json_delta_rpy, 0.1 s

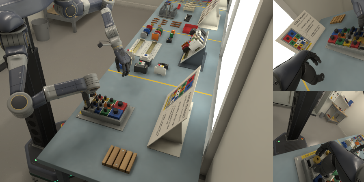R 354 -111 85, 0 0 -100, -63 78 0, 31, tips 14 24 124, 24 69 125, 7 70 125, -9 40 66, -21 39 59. L 448 152 130, 0 -1 -100, -86 50 0, 36, tips 14 -22 124, 24 -72 126, 6 -72 126, -10 -40 66, -21 -39 59. Base. Camera 877 -953 960, -22 74 -63, 95 32 5

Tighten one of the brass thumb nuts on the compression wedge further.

{"left": {"position": {"x": -0.3, "y": 0.0, "z": 0.2}}}
